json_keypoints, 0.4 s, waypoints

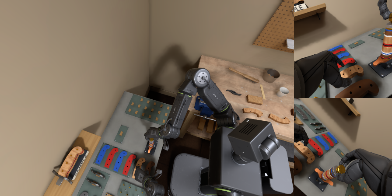R 458 -36 183, -3 0 -100, 100 0 -3, 24, tips 12 22 104, 20 57 105, 5 59 106, -8 34 48, -18 34 43. L 474 124 83, 0 -40 -92, -99 12 -5, 24, tips 13 -14 104, 13 -64 106, 6 -36 62, -8 -34 55, -18 -33 50. Base. Camera 409 237 1122, 14 -50 -86, -97 -25 -1
{"right": {"points": [461.7, -36.1, 303.2, 435.9, -36.4, 184.0, 479.4, -36.6, 182.5], "thumb": [12.2, 22.0, 104.2], "index": [20.3, 57.1, 105.3], "middle": [5.3, 59.1, 105.6], "ring": [-7.8, 33.9, 47.9], "little": [-17.8, 33.9, 43.4]}, "left": {"points": [474.1, 172.6, 193.3, 452.3, 127.0, 82.3, 495.6, 121.6, 84.6], "thumb": [12.7, -14.1, 104.1], "index": [12.9, -64.5, 105.7], "middle": [5.6, -36.3, 62.0], "ring": [-8.1, -33.8, 55.4], "little": [-18.3, -33.1, 49.8]}, "base": [0.0, 0.0, 0.000]}

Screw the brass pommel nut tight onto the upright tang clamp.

{"right": {"points": [460.8, -37.9, 303.0, 444.3, -61.0, 183.6, 471.1, -17.0, 182.5], "thumb": [12.2, 17.7, 104.1], "index": [19.4, 61.1, 105.4], "middle": [5.2, 62.7, 104.6], "ring": [-7.8, 33.6, 47.8], "little": [-17.5, 34.0, 44.0]}, "left": {"points": [474.5, 170.4, 193.4, 452.6, 125.2, 82.3, 496.0, 119.8, 84.5], "thumb": [12.6, -14.1, 104.1], "index": [12.8, -64.6, 105.7], "middle": [5.6, -36.5, 61.7], "ring": [-8.1, -33.8, 54.7], "little": [-18.2, -33.1, 49.9]}, "base": [-0.4, -0.1, 0.000]}
